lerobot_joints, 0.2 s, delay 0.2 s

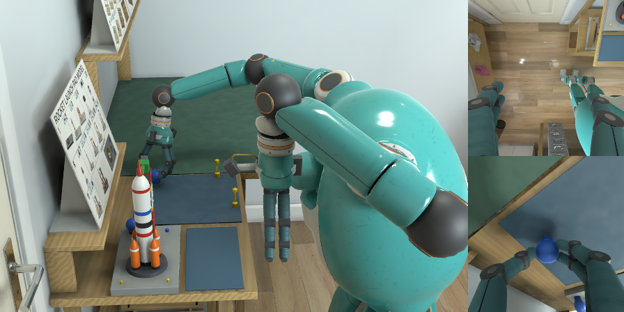R joints 73 75 -70 71 107 -66 -145, 557 -412 54, 13 24 -96, -89 46 0, 28, tips 0 -22 145, 12 23 146, -12 23 146. L joints 129 117 -78 124 -56 113 -50, 260 390 369, 0 0 -100, 0 -100 0, 126, tips 0 75 145, 12 -74 147, -12 -74 147. Torso joints 462. Base. Camera 337 1277 941, -1 -90 -44, -100 1 0
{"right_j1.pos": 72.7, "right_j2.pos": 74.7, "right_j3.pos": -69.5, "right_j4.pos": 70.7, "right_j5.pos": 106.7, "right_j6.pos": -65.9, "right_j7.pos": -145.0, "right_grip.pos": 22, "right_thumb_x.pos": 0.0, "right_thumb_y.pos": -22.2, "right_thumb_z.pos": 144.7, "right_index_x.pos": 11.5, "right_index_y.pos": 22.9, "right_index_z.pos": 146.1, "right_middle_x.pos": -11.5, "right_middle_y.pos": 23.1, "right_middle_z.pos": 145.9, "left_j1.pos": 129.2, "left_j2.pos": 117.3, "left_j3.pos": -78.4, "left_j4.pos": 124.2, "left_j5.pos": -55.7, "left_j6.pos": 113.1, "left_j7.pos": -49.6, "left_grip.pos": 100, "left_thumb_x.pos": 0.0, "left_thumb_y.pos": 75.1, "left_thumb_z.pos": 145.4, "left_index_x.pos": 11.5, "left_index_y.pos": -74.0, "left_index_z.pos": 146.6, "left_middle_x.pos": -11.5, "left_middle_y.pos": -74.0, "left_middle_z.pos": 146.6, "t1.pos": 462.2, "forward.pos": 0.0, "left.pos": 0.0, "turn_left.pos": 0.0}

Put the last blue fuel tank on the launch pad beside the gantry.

{"right_j1.pos": 79.2, "right_j2.pos": 75.5, "right_j3.pos": -73.5, "right_j4.pos": 89.3, "right_j5.pos": 100.9, "right_j6.pos": -63.3, "right_j7.pos": -124.7, "right_grip.pos": 10, "right_thumb_x.pos": 0.0, "right_thumb_y.pos": -4.2, "right_thumb_z.pos": 137.7, "right_index_x.pos": 11.5, "right_index_y.pos": 7.9, "right_index_z.pos": 141.1, "right_middle_x.pos": -11.5, "right_middle_y.pos": 8.1, "right_middle_z.pos": 141.0, "left_j1.pos": 129.4, "left_j2.pos": 117.4, "left_j3.pos": -78.1, "left_j4.pos": 124.2, "left_j5.pos": -55.5, "left_j6.pos": 113.3, "left_j7.pos": -49.5, "left_grip.pos": 100, "left_thumb_x.pos": 0.0, "left_thumb_y.pos": 75.1, "left_thumb_z.pos": 145.4, "left_index_x.pos": 11.5, "left_index_y.pos": -74.0, "left_index_z.pos": 146.6, "left_middle_x.pos": -11.5, "left_middle_y.pos": -74.0, "left_middle_z.pos": 146.6, "t1.pos": 461.2, "forward.pos": -0.1, "left.pos": -0.1, "turn_left.pos": 0.0}
